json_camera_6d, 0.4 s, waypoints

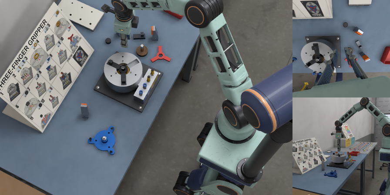R -82 -232 1958, -1 40 92, 22 -89 39, 28. Base. Camera 1849, 1 -39 -92
{"arm": {"position": [-0.082, -0.232, 1.958], "rotation": [-0.975, -0.207, 0.080, 0.222, -0.895, 0.387], "gripper": 0.028}, "base": [0.000, 0.000, 0.000]}

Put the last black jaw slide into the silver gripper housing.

{"arm": {"position": [-0.017, -0.287, 2.064], "rotation": [-0.999, 0.040, -0.025, -0.046, -0.918, 0.395], "gripper": 0.028}, "base": [0.000, 0.000, 0.000]}
